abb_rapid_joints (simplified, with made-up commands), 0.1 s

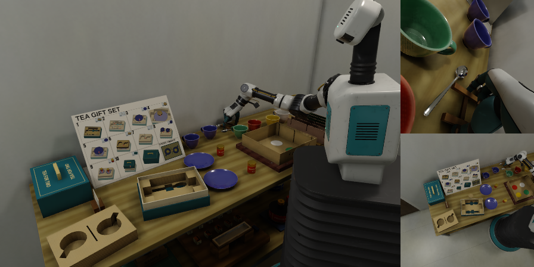R joints 29 54 69 77 -72 -68, 508 -571 15, 17 -17 -97, 71 70 0, 43, tips 15 6 125, 15 85 126, 6 44 64, -10 41 57, -21 40 52. Torso joints 278. Base. Camera 251 887 673, 26 -86 -43, -96 -27 -3
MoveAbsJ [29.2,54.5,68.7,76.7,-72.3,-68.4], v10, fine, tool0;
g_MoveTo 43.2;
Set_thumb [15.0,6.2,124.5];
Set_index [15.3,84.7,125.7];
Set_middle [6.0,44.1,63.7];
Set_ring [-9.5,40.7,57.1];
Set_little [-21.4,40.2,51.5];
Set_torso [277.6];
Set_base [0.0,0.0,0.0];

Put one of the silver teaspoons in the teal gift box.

MoveAbsJ [30.4,55.0,66.4,79.9,-76.2,-75.9], v150, fine, tool0;
g_MoveTo 28.5;
Set_thumb [15.3,17.1,124.4];
Set_index [16.1,74.2,125.4];
Set_middle [6.0,45.0,62.7];
Set_ring [-10.0,41.2,56.7];
Set_little [-20.8,39.8,51.8];
